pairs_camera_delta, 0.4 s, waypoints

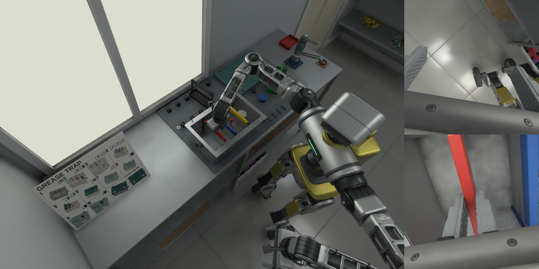R 71 -24 1261, -8 44 89, 76 -56 34, 12. L 238 406 874, -29 37 88, 21 -87 44, 110. Base. Camera 1219, 1 -51 -86

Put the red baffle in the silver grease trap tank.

R: grip=+14 | L: position x=+0 y=+0 z=+0 | base forward=+0 left=+0 turn_left=+0.0
